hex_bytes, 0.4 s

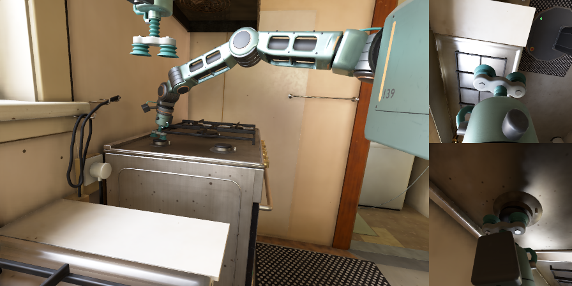R -226 166 892, -26 96 14, 85 30 -44, 40. L -97 -61 359, -3 100 6, 96 5 -29, 40. Camera 304, 1 20 98, 100 -5 0

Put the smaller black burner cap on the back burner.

7F682A50E8A77F4803000800800800800800800000
